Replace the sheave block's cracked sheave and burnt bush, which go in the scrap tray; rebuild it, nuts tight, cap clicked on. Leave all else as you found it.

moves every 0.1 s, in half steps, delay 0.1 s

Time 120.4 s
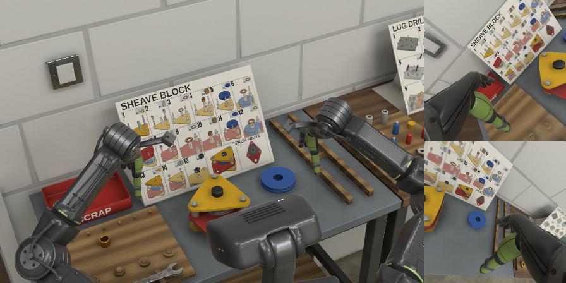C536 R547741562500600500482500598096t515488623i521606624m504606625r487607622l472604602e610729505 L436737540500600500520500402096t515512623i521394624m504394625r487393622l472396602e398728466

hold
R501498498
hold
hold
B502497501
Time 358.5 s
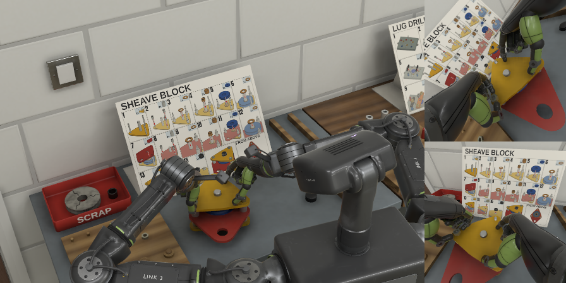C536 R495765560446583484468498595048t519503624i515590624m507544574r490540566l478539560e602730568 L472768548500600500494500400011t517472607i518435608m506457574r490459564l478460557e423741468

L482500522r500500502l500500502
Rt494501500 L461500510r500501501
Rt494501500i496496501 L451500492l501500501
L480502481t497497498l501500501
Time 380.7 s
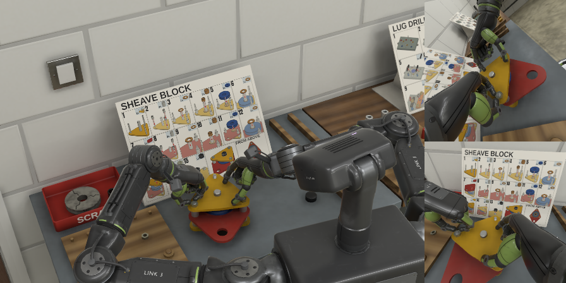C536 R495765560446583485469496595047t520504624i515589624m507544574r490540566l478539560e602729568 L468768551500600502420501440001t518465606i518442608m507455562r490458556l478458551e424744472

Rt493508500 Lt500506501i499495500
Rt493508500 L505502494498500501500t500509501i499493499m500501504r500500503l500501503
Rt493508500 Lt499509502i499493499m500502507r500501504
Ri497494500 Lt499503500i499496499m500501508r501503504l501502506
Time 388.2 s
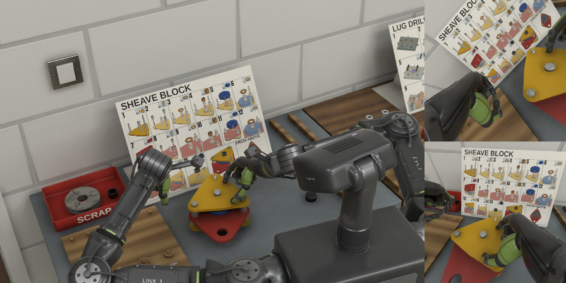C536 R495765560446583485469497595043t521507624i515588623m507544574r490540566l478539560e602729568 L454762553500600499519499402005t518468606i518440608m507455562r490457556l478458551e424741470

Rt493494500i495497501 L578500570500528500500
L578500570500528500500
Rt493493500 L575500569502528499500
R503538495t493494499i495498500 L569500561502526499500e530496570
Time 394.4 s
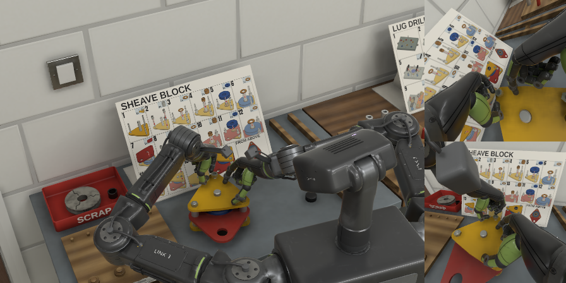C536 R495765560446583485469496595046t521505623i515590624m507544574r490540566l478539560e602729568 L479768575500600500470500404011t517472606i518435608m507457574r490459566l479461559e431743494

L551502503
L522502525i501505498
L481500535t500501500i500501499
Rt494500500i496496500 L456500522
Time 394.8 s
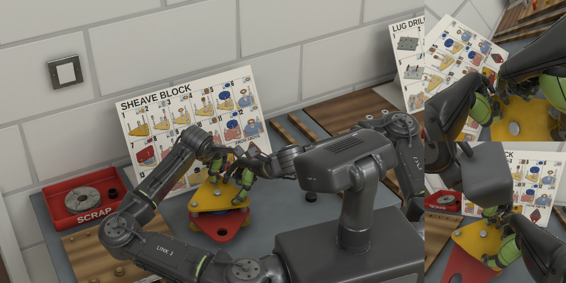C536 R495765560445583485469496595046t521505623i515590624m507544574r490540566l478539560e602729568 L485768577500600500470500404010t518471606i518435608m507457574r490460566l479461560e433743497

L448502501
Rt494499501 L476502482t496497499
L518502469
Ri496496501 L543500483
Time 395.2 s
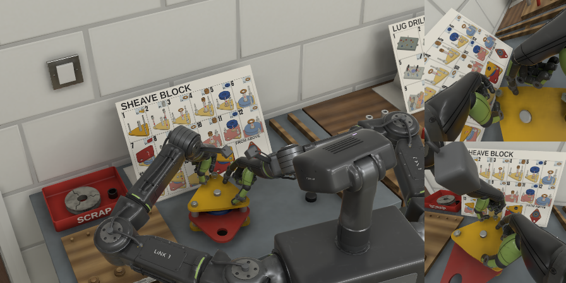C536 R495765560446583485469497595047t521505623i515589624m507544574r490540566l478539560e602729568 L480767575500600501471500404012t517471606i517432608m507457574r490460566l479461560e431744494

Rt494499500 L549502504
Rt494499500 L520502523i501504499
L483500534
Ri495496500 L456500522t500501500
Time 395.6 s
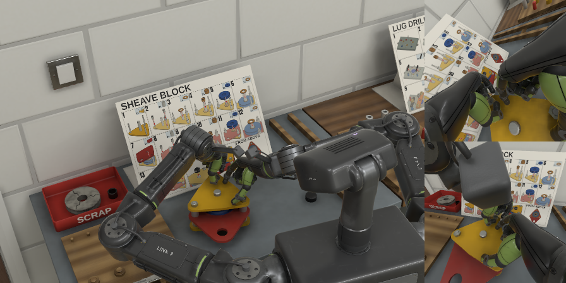C536 R495765560445582485469496595046t521505624i515589625m507544574r490540566l478539560e602729568 L485768577500600500470500404011t517471606i518435607m507457574r490460566l479461560e433744497

L448502501e486494475
Rt493497500 L476502482t497496499
Rt493497500 L518500469t500499500
Rt495497500 L545500482
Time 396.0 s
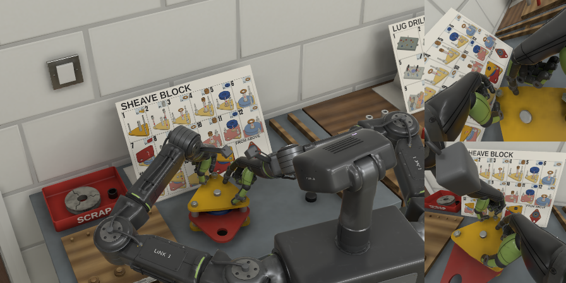C536 R495765560445583486469496595047t521504624i515588624m507544574r490540566l478539560e602729568 L480768575500600500471500404011t517471606i517433608m507457574r490460566l479461560e431743493

L551502501
Ri496498499 L520502523
L481500535i500501500
Rt494497500 L456500520
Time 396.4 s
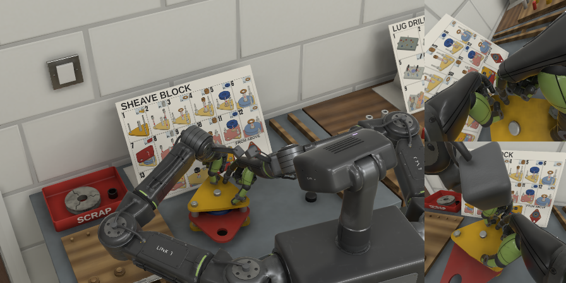C536 R495765560446583485469496595047t521504624i515589624m507544574r490540566l478539560e602729568 L484768578500600500470500405012t520473607i518435607m507457574r490460566l479461560e433743498

Ri495498500 L449500499t497498499
Rt494496500 L476500482t496497498
Rt494496500 L518502469
L545500482
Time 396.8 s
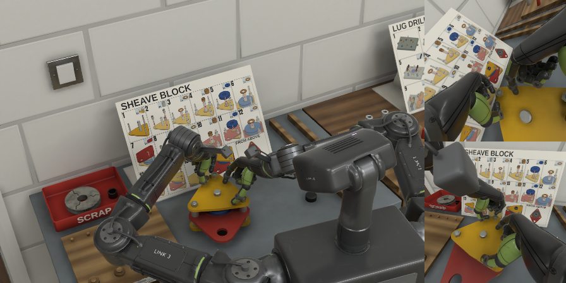C536 R495765560446583485469497595047t521504624i515588624m507544574r490540566l478539560e602729568 L480768575500600500471500404011t517471606i517433608m507457574r490460566l479461560e431744493

Rt494496500 L551500501
L522500523
L481500535
L456502522
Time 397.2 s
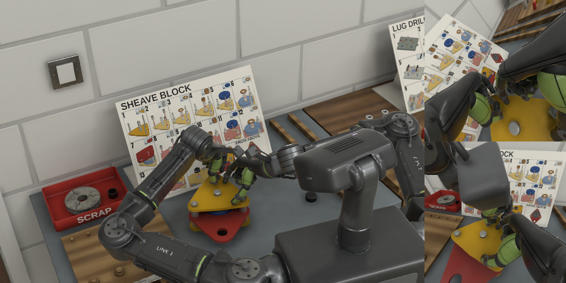C536 R495765560446582485468497595047t521504624i515589624m507544574r490540566l478539560e602729568 L485768577500600500470500404011t518472606i518435608m507457574r490460566l479461560e433744497

Rt494495499 L450502501t497498500
L474504483t495497499e485498471
Rt493495499 L516502470e490494480
Rt494496500i495499501 L543498483
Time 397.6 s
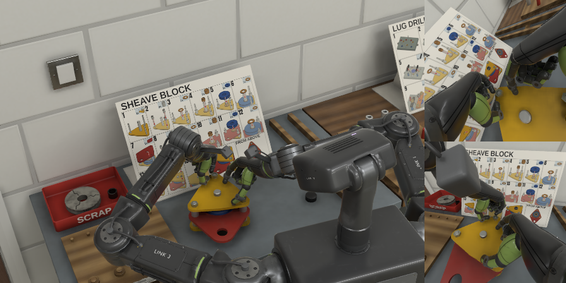C536 R495765560446583485469496595048t521503623i515588624m507544574r490540566l478539560e602729568 L479768575500600500470500404010t517471606i518435608m507457574r490460566l479461560e431744494

L551500503
L523500522
L481500533
L454500520
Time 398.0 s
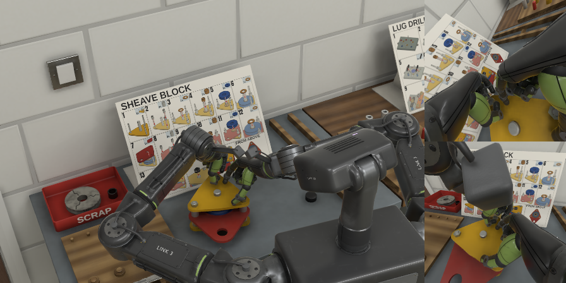C536 R495765560445582486469496595048t521503624i515589625m507544574r490540566l478539560e601729568 L484768578500600500470500405012t520473607i518435608m507457574r490460566l479461560e433743498

Ri495499500 L448502501
L476504482
Rt494497500 L518502469
Ri495500499 L545500484
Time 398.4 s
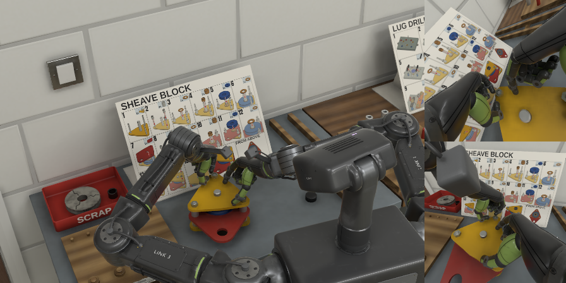C536 R495765560445583486469496595049t521502624i515589625m507544574r490540566l478539560e602729568 L479768575500600500470500404010t517471606i518435608m507457574r490460566l479461560e431744494

Rt493498500 L551500503
Rt494498500 L522500523
Rt494498500 L481498535
L456500522e496494493
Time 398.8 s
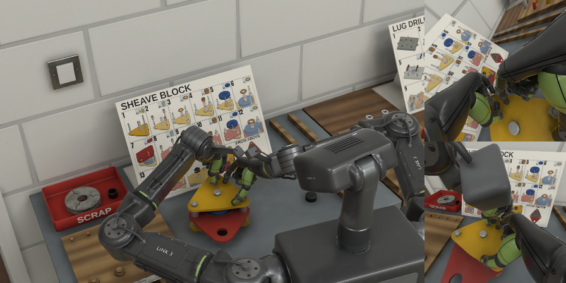C536 R495765560446583485469496595048t521503624i515590624m507544574r490540566l478539560e602729568 L484768578500600500470500405012t520473607i518435608m507457574r490460566l479461560e433744498

Rt494498500 L450502501
L476504482
L518502469
Rt494498499 L543500483
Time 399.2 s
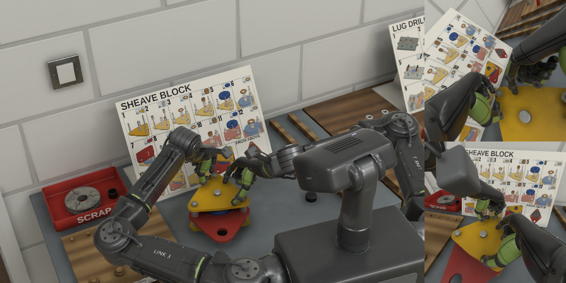C536 R495765560446583485469497595048t521503624i515589624m507544574r490540566l478539560e602729568 L479768575500600500470500404010t517471606i518435608m507457574r490460566l479461560e431743494

L551502503
L522502523
Rt494499500 L481500535
L455500522
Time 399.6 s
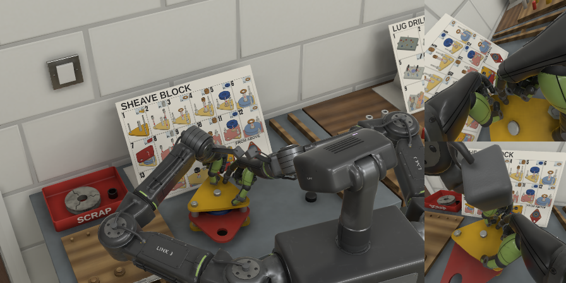C536 R495765560445583485469496595049t521503623i515590624m507544574r490540566l478539560e602729568 L485768577500600500470500404010t517471606i518435608m507457574r490460566l479461560e433743497

L451502503t498498500
L481504493t497497499
Rt494499500i496498500 L520502490
L525498494
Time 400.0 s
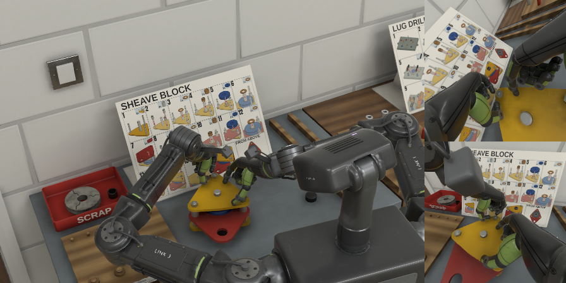C536 R495765560446583485469496595049t521503623i515590624m507544574r490540566l478539560e602729568 L480768576500600500470500404010t517471607i518435608m507457574r490460566l479461560e432744495

L513498500
Rt494500501
hold
Rt494501501
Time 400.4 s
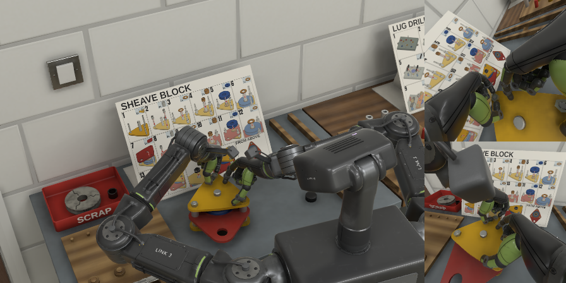C536 R495765560446583485469496595048t521503624i515590624m507544574r490540566l478539560e602729568 L482768576500600500470500405010t517471606i518435608m507457574r490460566l479461560e432744496

Rt493501500
Rt494500500i495498501
hold
L502500499
Ri496498500 L513502496
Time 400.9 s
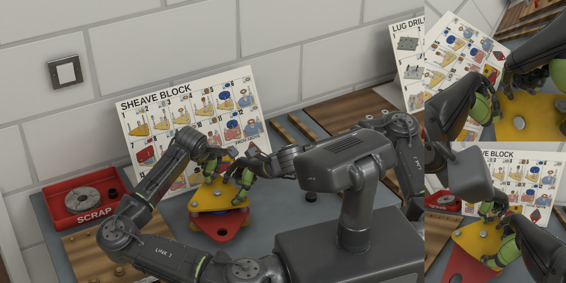C536 R495765560445583486469496595048t521503624i515589625m507544574r490540566l478539560e602729568 L482768576500600500470500405010t517471606i518435608m507457574r490460566l479461560e432744496

L524502497
L510502512
L483502528
L460502521e496494493
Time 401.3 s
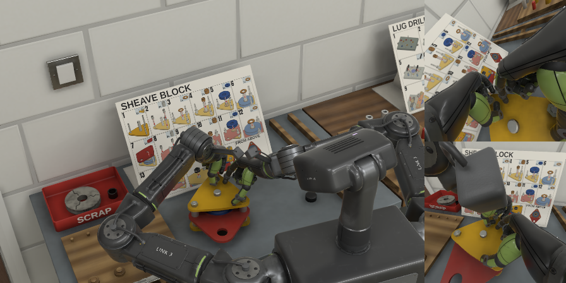C536 R495765560445583485469496595048t522503624i515590624m507544574r490540566l478539560e602729568 L485768576500600500470500405010t517471606i518435608m507457574r490460566l479461560e433744497

L451502503t498498499
Ri495496500 L476504482t497497499
L518502469
Ri495497499 L543500483
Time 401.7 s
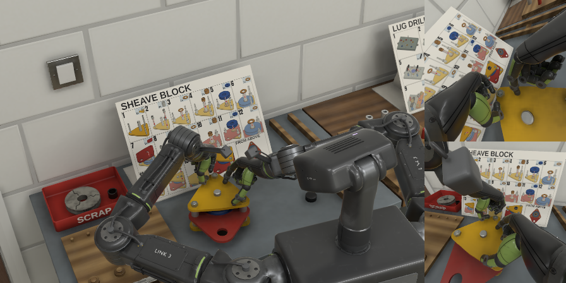C536 R495765560446583485469496595048t521503624i515589624m507544574r490540566l478539560e602729568 L478768576500600500470500404011t517472606i518435608m507457574r490460566l479461560e431744494

L551500503
Rt494501500 L522502523
L483500534t500501500
L456500522
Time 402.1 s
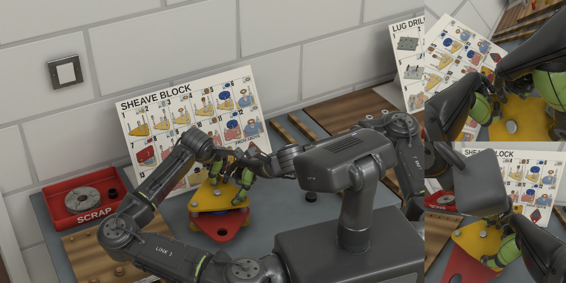C536 R495765560446582485468497595048t521503624i515590623m507544574r490540566l478539560e602729568 L485769577500600500470500404010t517471606i518435608m507457574r490460566l479461560e433744498

L450502501
Ri495496501 L478504482t497497499
L518502469
Rt494501500 L543498483t500499500
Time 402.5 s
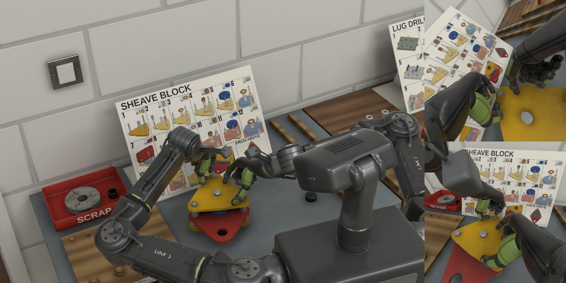C536 R495765560446583485469497595049t521503624i515589624m507544574r490540566l478539560e602729568 L479769575500600500470500404011t517472606i518435608m507457574r490460566l479461560e431744493

L551500503
L523500522
Ri496497500 L481500535
Rt494501500 L455500522e495498491
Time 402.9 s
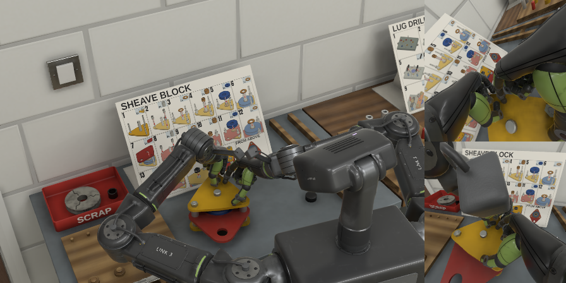C536 R495765560445583485469496595048t521503624i515590624m507544574r490540566l478539560e602729568 L486769576500600500470500405010t517471606i518435608m507457574r490460566l479461560e433744497

L450502501e485498473
L478504482e485498471
L518502469
L543498483
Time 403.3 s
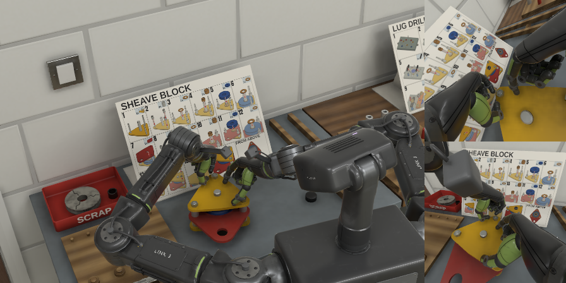C536 R495765560445583485469496595048t521503624i515589624m507544574r490540566l478539560e602729568 L478769576500600500470500404010t517471607i518435608m507457574r490460566l479461560e431744494

L551500503
L522502523i501505498
L481500535
L455500522
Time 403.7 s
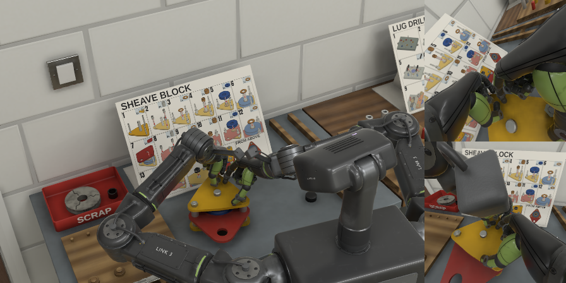C536 R495765560445583485469496595048t521503624i515590624m507544574r490540566l478539560e602729568 L485769576500600500470500405010t517471607i518435608m507457574r490460566l479461560e433744497

L450502501i500499500
L480502481
Ri496496500 L520500471
L543500485
